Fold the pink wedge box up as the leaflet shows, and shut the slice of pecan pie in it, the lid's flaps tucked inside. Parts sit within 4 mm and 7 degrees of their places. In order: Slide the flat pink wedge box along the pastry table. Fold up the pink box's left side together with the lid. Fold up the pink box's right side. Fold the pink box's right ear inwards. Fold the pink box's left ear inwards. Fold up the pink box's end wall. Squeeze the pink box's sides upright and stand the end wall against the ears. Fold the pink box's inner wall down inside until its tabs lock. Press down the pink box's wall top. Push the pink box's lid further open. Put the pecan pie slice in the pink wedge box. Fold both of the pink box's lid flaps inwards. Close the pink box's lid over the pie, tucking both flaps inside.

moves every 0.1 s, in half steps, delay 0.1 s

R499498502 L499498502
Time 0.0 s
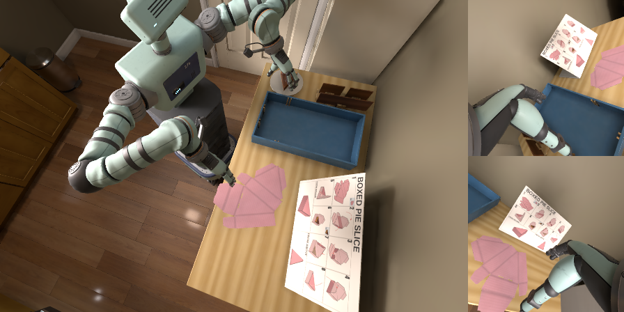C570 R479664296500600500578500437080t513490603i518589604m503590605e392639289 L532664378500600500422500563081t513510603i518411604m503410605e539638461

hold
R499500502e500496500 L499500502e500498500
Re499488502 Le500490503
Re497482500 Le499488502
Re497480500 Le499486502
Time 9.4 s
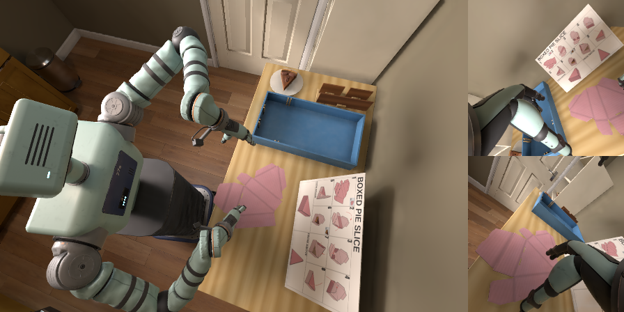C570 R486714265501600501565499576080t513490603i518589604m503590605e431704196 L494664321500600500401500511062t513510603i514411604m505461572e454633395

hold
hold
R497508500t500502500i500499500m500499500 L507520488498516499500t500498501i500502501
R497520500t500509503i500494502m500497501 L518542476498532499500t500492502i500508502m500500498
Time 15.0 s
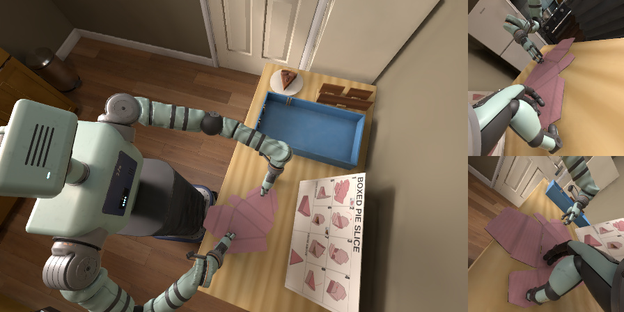C570 R476740243501600501565499576057t512503604i518574605m503572605e403712183 L520741299496600492536509593025t513487591i514435591m506463562e467685350

R498514499
hold
Rt502503501m500502501
hold
Rt503504501m500503501 L498496499
L500494497
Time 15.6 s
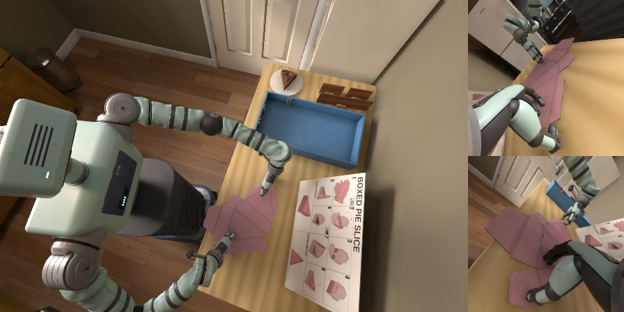C570 R476740243501600500564499577057t511503604i518574605m504573605e404712183 L519741299496600492536509593025t513487591i514435591m506463562e467685350

hold
Rt503505501i499500500
Rm500504501
hold
Rt504505500 L500502500500496500500
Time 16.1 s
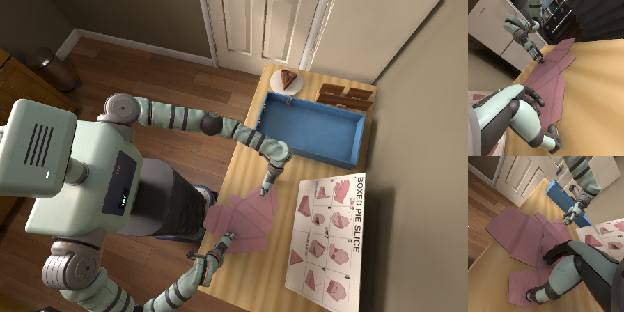C570 R476740243501600500564499577057t512503605i517574605m504573605e404712183 L520741299496600492536509593025t513487591i514435591m506463562e467685350

Rt504506500m499504501 L500508497500492500500
L498508493500492500500
Rm499504501 L494504491
L492500491500498500500
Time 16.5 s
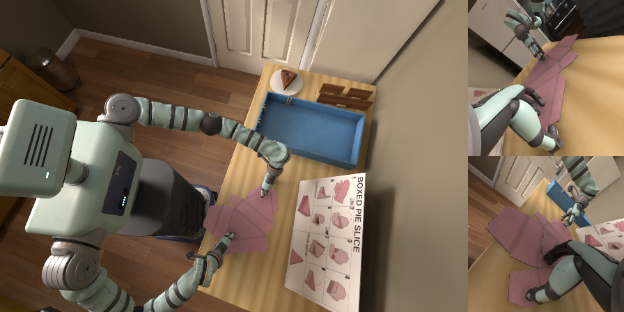C570 R476740243501600500564499577057t512504604i517574605m504573605e404712183 L519742298497600492532509594025t513487591i514435591m506463562e466687351

Rt504506501i501499501 L492498491
Rm499505502 L493498492
Rt504507501
hold
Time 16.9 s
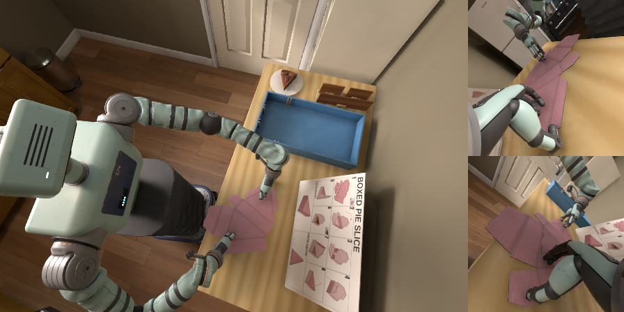C570 R476739242501600501564499577057t512504605i518574606m504574606e404712183 L518743296497600492531509595025t513487591i514435591m506463562e466688352

hold
Rt505507500i500499499m499504501 L498492499497500500500
L498486499494500501500
Ri500500499 L500484500489500504500
Ri500501500 L500480500484500505500
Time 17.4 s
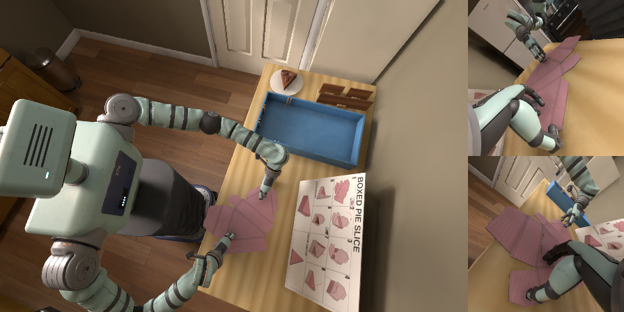C570 R476739242501600501564499577056t512504605i518573605m504574605e404712183 L518741296497599490531511594025t513487591i514435591m506463562e466688353

L497478500485500504500
L497474500489500504500
Rm499504500 L497470498
L496466495
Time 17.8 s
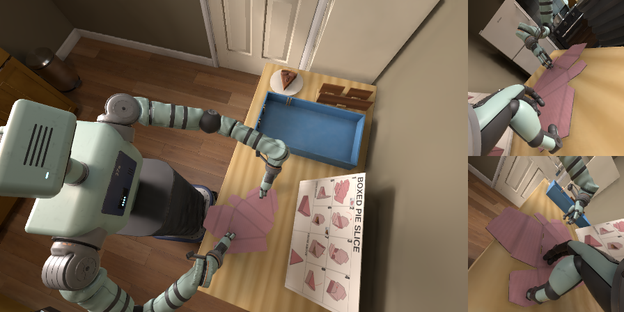C570 R476739242502600501564499577057t512504604i518574605m504574605e404712183 L517736295493598479531522593025t513487591i514435591m506463562e465688355

Rt505508500 L493464492
L492460491501500498500
L490458490504500498500
L487460488
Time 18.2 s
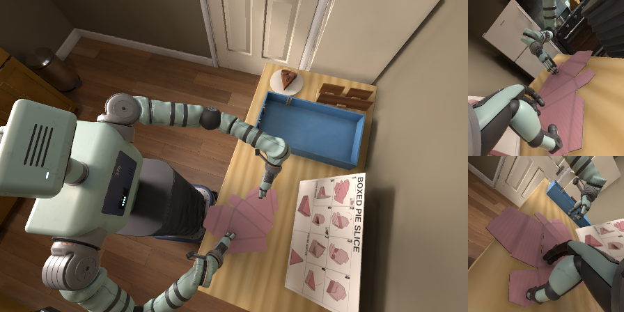C570 R476740242501600500564499577057t512504604i518574605m504574605e404712183 L516729293493598480530521593025t513487591i514435591m506463562e466687358

Rm499503501 L486460485506500499500
L486460482507500498500
L483462480506500499500
Ri499500500 L483466482506500499500
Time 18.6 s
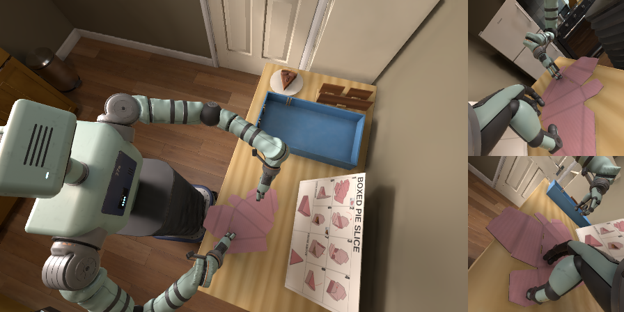C570 R476740242501600500564499577057t512504604i518574605m503574605e404712183 L513720290495599484531517594025t513487591i514435591m506463562e467684360

L490480490
Rt506508501 L495494496
Rm499502502 L500498500
Rt506509501
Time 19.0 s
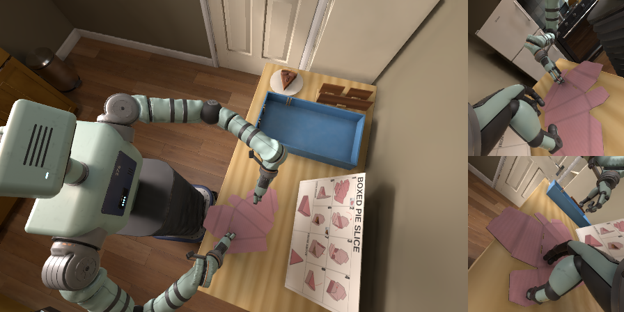C570 R476740242501600500564499577057t512504604i517574605m503575605e404712183 L510716287496599487531514594025t513487591i514435591m506463562e467682360

L502502501
Ri501500500 L510526513503502500500
L520550523507504498500
L527560528507504498500
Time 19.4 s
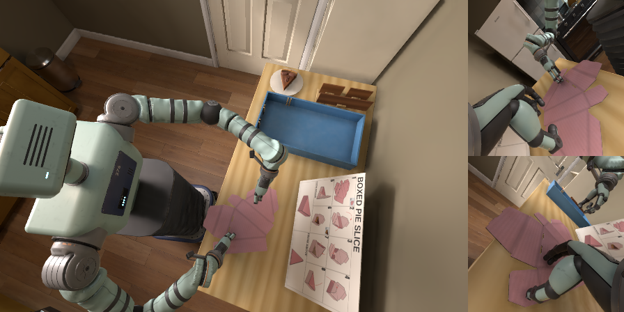C570 R476739242501600501564499577057t512505605i518574605m503574606e404712183 L512720289496599488532513594025t513487591i514435591m506463562e467683359

Rt506509500m499502501 L526562529507502498500
L524560528507502498500
L524558525505504496500
Rm499502500 L518550519505502496500
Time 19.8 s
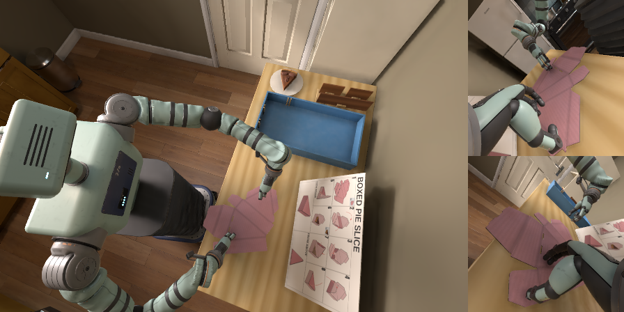C570 R476739242501600501564499577056t513505605i518574605m503574606e404712183 L517732295496600493534508594025t513487591i514435591m506463562e467685354

L508538509
Rt504506500 L502530504
L499524502
Rt502503500 L498512499
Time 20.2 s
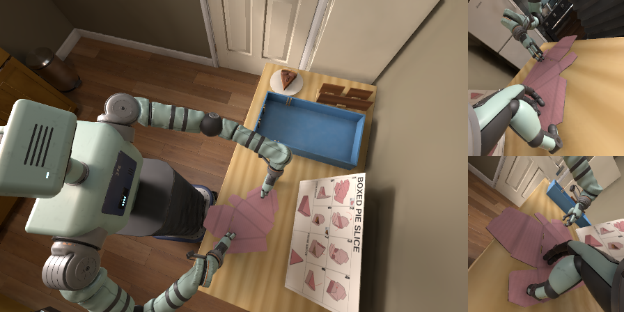C570 R476739243501600500564499577052t515509605i518574605m503574605e404711183 L520742298498600495535506594025t513487591i514435591m506463562e467686349

Rt502502500
Rt502501500
Rt501500500 L500500500i499499500
hold
Rt501499501 L496500495
L494498491497502500500
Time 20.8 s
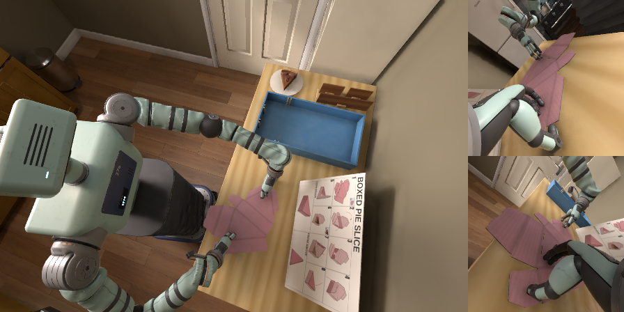C570 R476740243501600500564499577053t514508604i518574605m503574605e404712183 L520743297498600495535506594025t513486590i513435591m506463562e467686348

Rt500498501 L493498490496502502500t500501500
Rt500497500m500503501 L493498490496500502500
Rt500497500 L494498491496500502500
Rt499497500m501504501 Lt501499500
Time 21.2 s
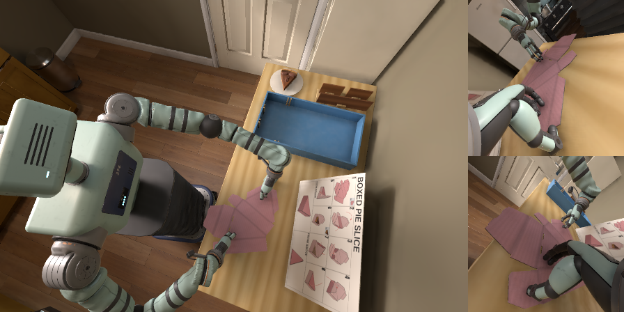C570 R476739243501600500564499577053t514508605i518574605m503573605e404711183 L519743296497600493536508593027t512488591i513434591m506463562e466687348

Rt499497500 Lt502498500
Rt499496500
L496498492
Rt498495500m501505501 L495494494496500502500t502497500
L495488494493500502500
L495482494490500503500t502496499
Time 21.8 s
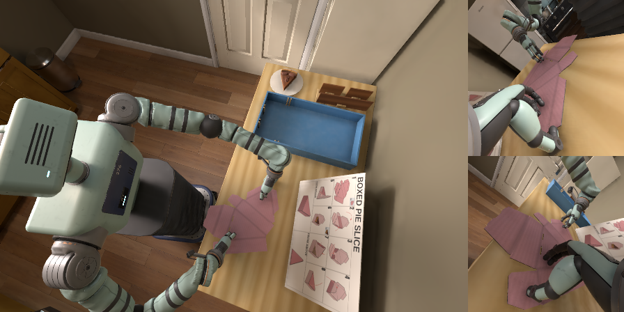C570 R476740243501600500565499576054t514507604i518574605m503573605e404712183 L519743296496600491536510593028t513489591i513434591m506463562e466687348

Rt497495500m501506501 L495480494489500504500
Rt497495500 L496478492489498504500t502495498
Rt497495500 L496474492489498504500t502494498
Rt497495500 L493474492492500504500t502494497
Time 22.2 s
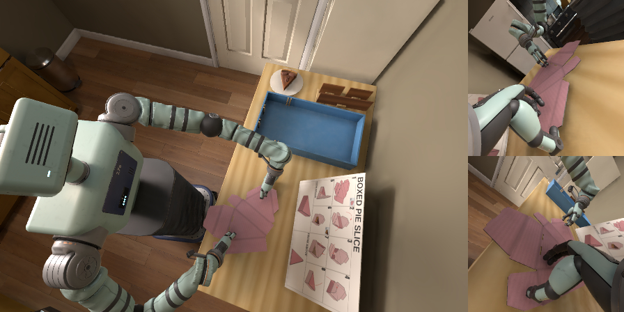C570 R476740243501600500565499576055t514505604i518574605m504573605e404712183 L518740295494599484535517592028t514489591i513434591m506463562e466687349

Rm500505501 L495476494493500502500
Rt501501500 L496482495
Rt502503501
Rt503505501m499501502
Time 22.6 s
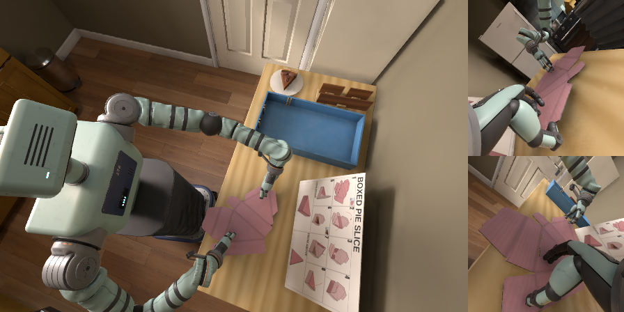C570 R476740243502600501564498576064t509498604i518574605m504577605e404712183 L518735294492597479535522591023t515484589i513434591m506463562e466687351

Rt503507501i499500500 Lt500500501
Rt503508501m499500502 Lt499503501
Rt504509501m499499501 L498494499t498503501
Rt504510501m499498501 L497488498t498502501e504490505
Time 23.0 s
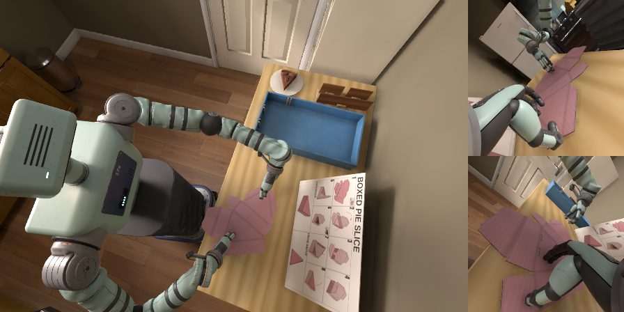C570 R476740243502600501564498577064t510499604i517574605m504577605e403712183 L517735294492597479535522591023t515484589i513434591m506463562e466687351

Rt505511501i501500500m499497501 L495482496t499501501e504490508
Rt505512501 L494480495e504496508
Rt505513500m499496501 L493478492
Rt505513500 L494474491
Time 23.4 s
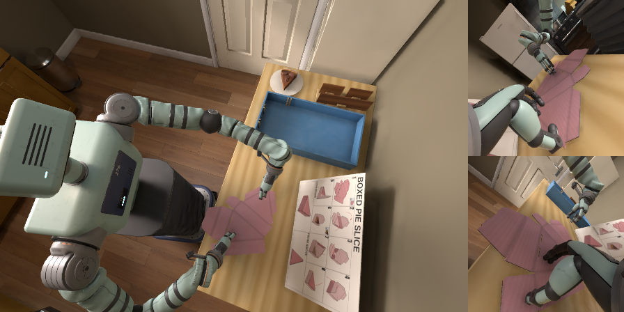C570 R476740243502600501564498577062t511501604i518574605m504577605e404712183 L516731293492597479535522591025t513486591i513434591m506463562e466686354

Rm499495501 L492472491
Rt505512500 L490472490500502500500
Rm499494500 L488470489
Rm499494500 L488468486503500500500
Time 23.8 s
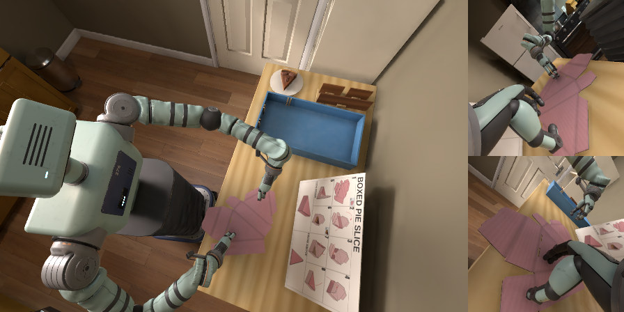C570 R476739243502600501564498577058t513505604i518574605m503577606e404712183 L515726291492598479535522591025t513486591i513434591m506463562e467685355

Rm499493500 L486468485
L483470482503500500500
Rt503506501 L483470480504500498500
Rm500494501 L484470481506500499500
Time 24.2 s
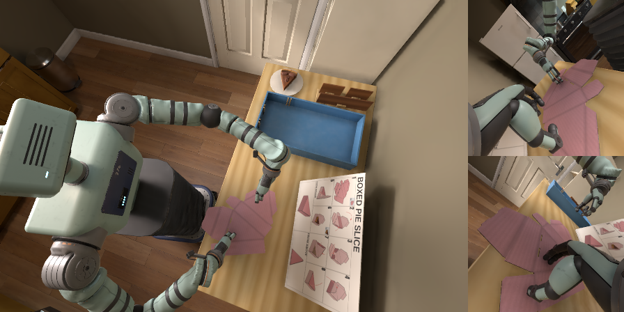C570 R476740243501600501564499577054t514508604i518574605m503575605e404711183 L512720288493598481535520591025t513486591i513434591m506463562e467684358

Rt503505501 L490480487
L495492494
Rt502503500m501495500
hold
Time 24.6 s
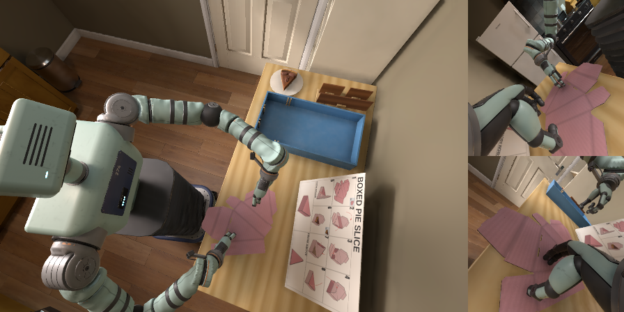C570 R476739243501600501564499577053t514508605i518574605m503574606e404711183 L510716285493598484535517592025t513486591i513434591m506463562e468682358

Rt502502500
Rt501502500 Lt506496502i500495503m500500503
Lt528482502i501478505m499496521
Rt501502500 Lt541464494i504461500m497464542
Rt501501501 Lt537450481i507459492m494419527
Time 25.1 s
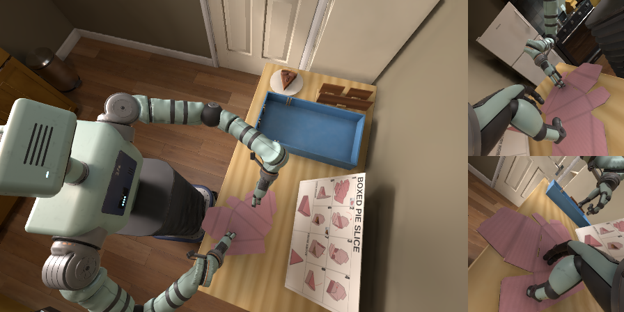C570 R476739243501600501564499577054t514507604i518574605m503573605e404711183 L510716285493598484535518592024t539472594i514412597m504458586e468682358

Rt500501501 Lt514445470i507468485m498418504
Rt500500501 Lt493457474i506486491m503443482
Rm500497499 Lt488476483i503494495m504486492
Rt500499500 Lt491493498i502499500
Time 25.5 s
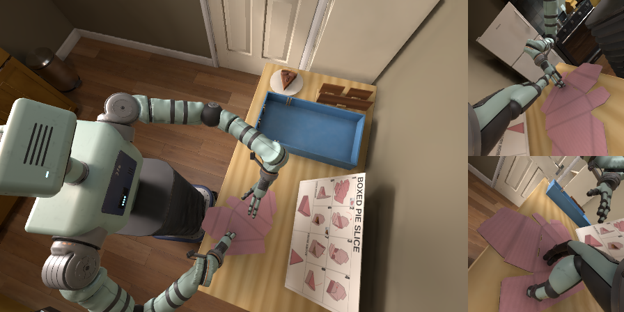C570 R476739243501600500564499577053t513507605i518574605m503571605e404711183 L510716285493598484535518592024t553416562i522382584m503376591e468682358

Rm500499500 Lt494504507i502504505m501536516
Rt500498500m500503500 Lt491511514i502516513m501575500
Rt500497500 Lt484516514i502519514m501580467
Rm500504501 Lt482515512i502515510m500551448
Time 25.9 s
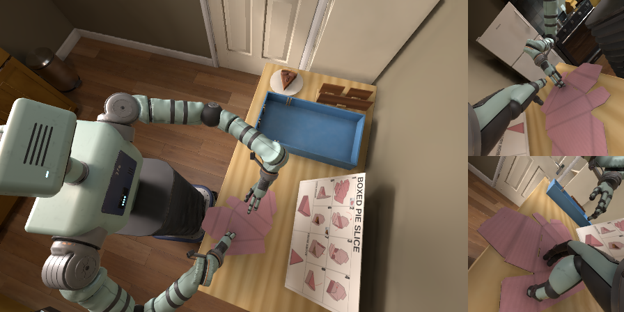C570 R476740243500600500564500576052t513508605i518574605m503571605e404711183 L510716285493598484535518592000t545421572i524391593m504435603e468682358

Rt500496500m500504501 Lt485508504i501509505
Ri499499500 Lt492502499i500507504
Rt500495500m500504501 Lt497502499i499506503m500500495
L500498500t500503501
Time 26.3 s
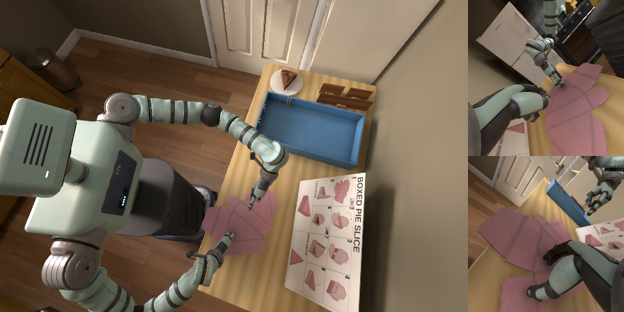C570 R476740243501600500564500576052t513508605i518574605m504572605e404711183 L510716285493598484535518592000t527431578i525405601m504466555e468682358

Rt499494500m500505501 L507506500503488500500
L517518500506474499500t500502501
Rt499493499i501500500 L521524498507468500500
Rm500506500 L522524497510468500500
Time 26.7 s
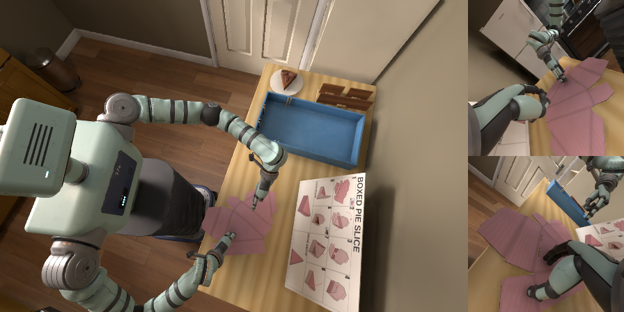C570 R476739243501600500564499576053t513507605i517573605m504572605e404711183 L512719285495599486524515596000t528434580i524407602m504466554e467683359

Rt499492499 L521522496508468499500
Rt499492500m500506501 L521522496507468500500
Ri500501500m500505501 L521522496507466500500
Rt499492500m500504501 L520522493508466499500
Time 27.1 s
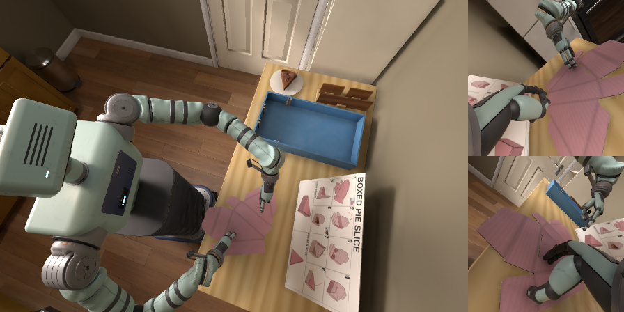C570 R476740243501600501565499576055t513506604i518573605m504575605e404712183 L517724285497600491499509600000t527434579i524407602m504466554e466684359

L519524492508468499500
Rt499491500m500503501 L519524492507468500500
L520522490507468500500
L520522490508468499500
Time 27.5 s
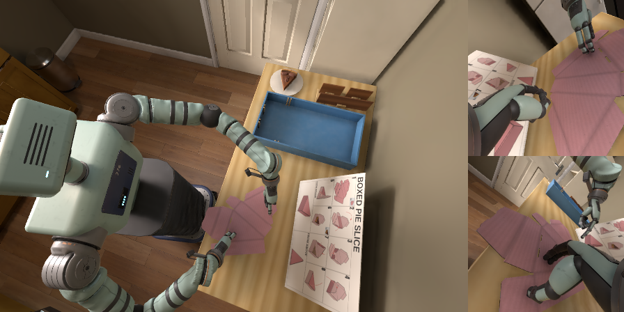C570 R476739243501600500565499576055t513506604i518574605m503575605e404711183 L522731283498600497471502596000t527434579i524407602m504466554e466685357

R496512495t499490500 L520526490510468500500
R496508495m500503501 L518530489507470500500
R496506495t499490499 L512532491506482499500
R495502496 L501534498503492500500
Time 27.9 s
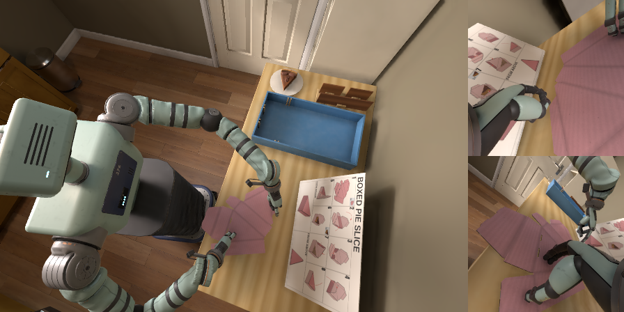C570 R476740243501600501564499576062t512500605i518574605m504576605e404711183 L526737282498600502453497588000t527434579i524407602m504466554e467685354

R497500498500498500500t500498499m499501501 L490522513
R501500498500494500500t500505500 L481506526
R502500497499484502500t501507500m499498500 L475498536
R504500495499476502500t501507500 L474498545e491500556
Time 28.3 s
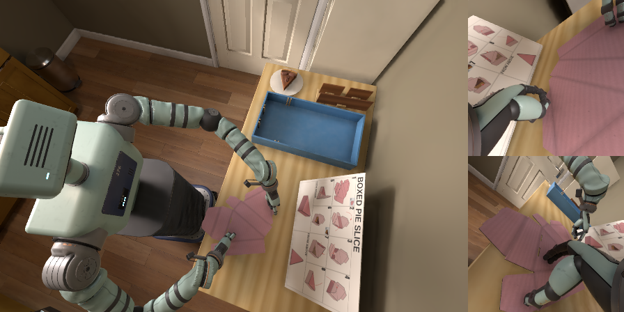C570 R476739242501600502561498579063t512499604i518574605m503577606e404711182 L524741285498600503451497587000t527434579i524407602m504466554e465688356

R506500495500470500500m500498500 L468498549
R508500493500466500500m500497500e526490502 L463498550
R508500493500464500500e529490504 L458498549
R509500494500464500500t499502501m500497500e531488506 L455498546
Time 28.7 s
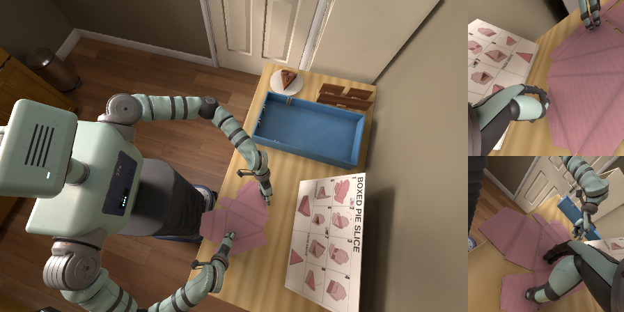C570 R478740241501600502538498592058t514504604i518574605m503575605e409708182 L516741297499600503451497587000t527434579i524407602m504466554e461688373

R509500494500464500500 L453498542i501501500
R508500496500464500500 L451498538
R510500497500464500500t498501500 L448500536
R511500498500464500500t497501500m500501500 L446500532
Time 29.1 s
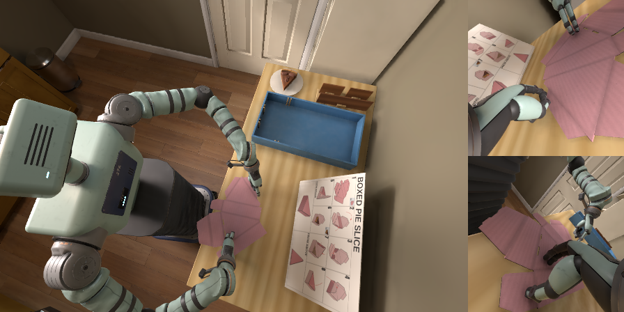C570 R480739240500600502515498599056t515505605i518574605m503573605e415705182 L506741305499600503451497587000t527434579i525408602m504466554e456688382

R508500499500468500500 L448498526i499500500
R508500499500472500500t496501500 L454498521
R506500499501480498500 L466498512
R503500500501488498500 L478498506
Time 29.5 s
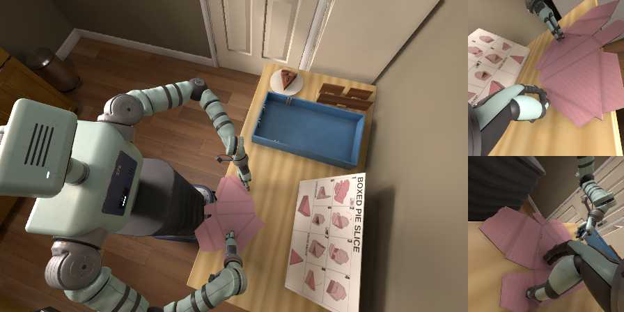C570 R482739240500600501492499600056t513505605i518574605m503574605e422702185 L496741310499600503451497587000t527434579i524407602m504466554e450688392

R501500498500492500500 L489498502
hold
L499498502
hold
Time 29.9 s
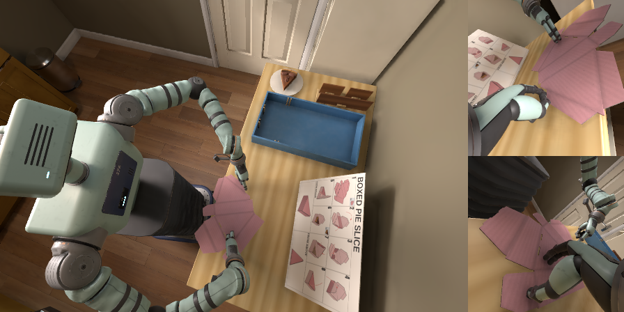C570 R483739240500600501488499599056t512506605i518574605m503574605e424702185 L494741310498600503451497587000t527434579i524407602m504466554e449688393

Rt498500499
Rt498499499
R497502500 L498490503498500499500
R497506500m500499500 L494468511495500496500i501501500
R498508499 L479460522492500494500
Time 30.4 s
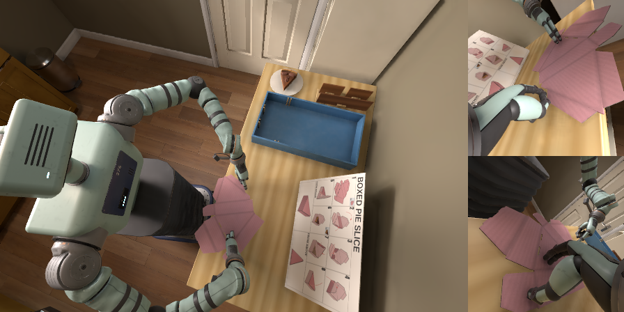C570 R483740240500600501488499599056t511505604i518574605m503574605e424702185 L494739311499600502451498587000t527434579i524407602m504466554e449688394

Rt500500501 L450478537484498491500
L430498547477496488500i500499500
L420506550475496486500
R497508498t501500500 L419506551475498486500
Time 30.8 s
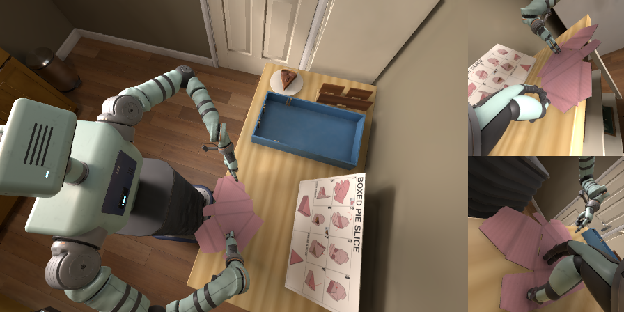C570 R483740241500600501488499599056t511504604i518574605m503573605e424702186 L483736320507599489450513586000t527434579i525408602m504466554e437685406

L421506548475498486500
L428516539477498488500
L451536518483498490500
Rt502501500 L474552501486498492500
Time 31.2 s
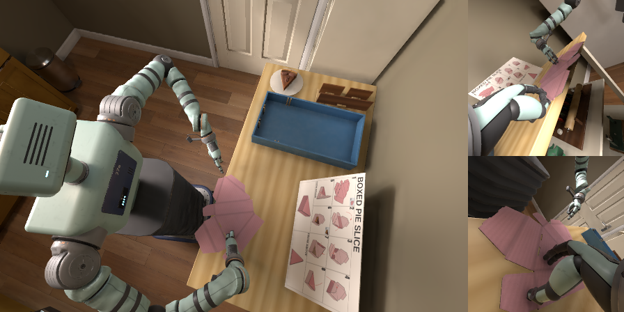C570 R483740241500600501488499599057t511504604i518574605m503573605e424702186 L467739329517594472451533581000t527434579i524407602m504466554e414682418

Rt502501501m501501501 L492556491489500494500
Rt503501501 L498548483494500495500
L498524476497496498500
L498500473500492500500
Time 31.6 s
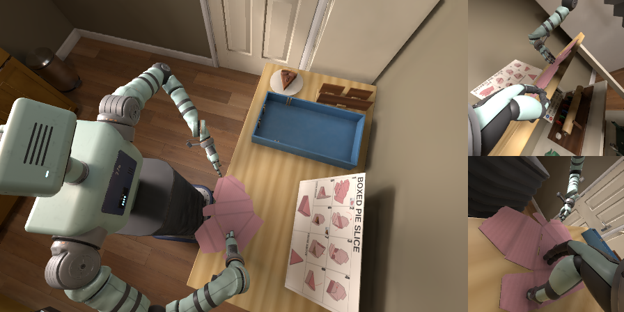C570 R483740241500600501488499599056t512504605i518574605m504573605e424702186 L466750326521591465452541578000t527434579i524407602m504466554e409690416

Rt502501500 L498482476500492500500
L499472482500494500500
Rt503501500m500502500 L499464484
Rt503502500 L499456484
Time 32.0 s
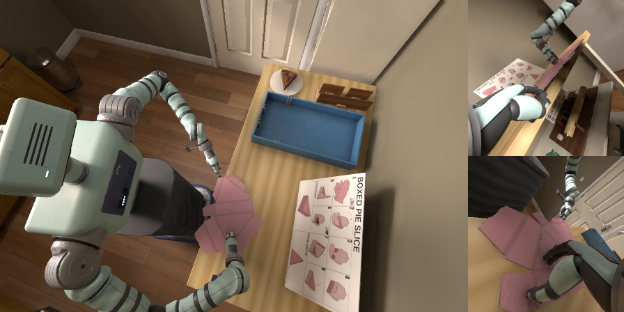C570 R483740241500600501488499599057t512504605i518574605m504573605e424702186 L466746322523591466448541575000t527434579i523410603m504466554e403698412

L501448478e502510494
Rm499503501 L502444467e508520486
L504444455i502496498e521528476
Rt502504500 L505450444503500500500i503495498e534536465
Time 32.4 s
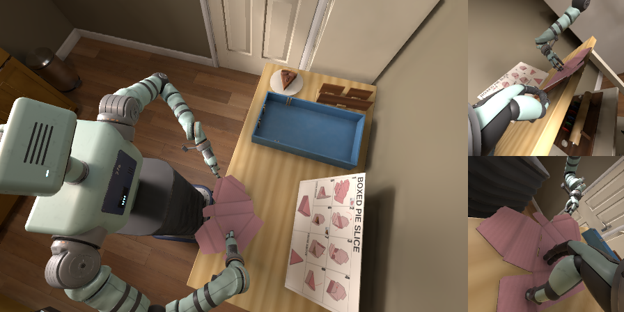C570 R483740240500600501488499599058t514503604i518574605m503573605e424702186 L466735317523591466448541575000t527434579i523410603m504466554e404700411

Rm500503501 L506458429i503495498e543548450
Rm500503501 L506470422502500501500e549554435
Rt500504500 L507492420505500504500e548556423
Rt499504501 L506504432506500502500
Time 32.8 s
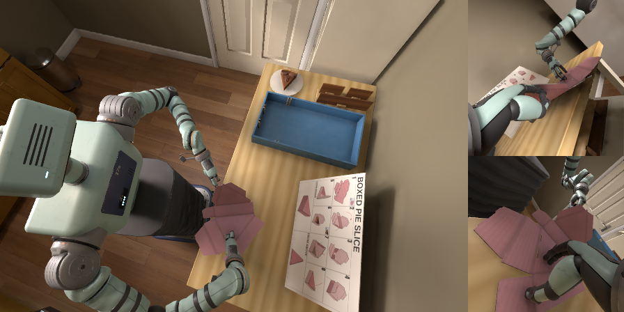C570 R483740240500600501488499599057t515504604i518574605m503574605e424702186 L468729300522592468447539575000t527434579i525406601m504466554e415713396

L502502461i500499500
Rt498505501
Rm500502501 Li499500500
Li500499499
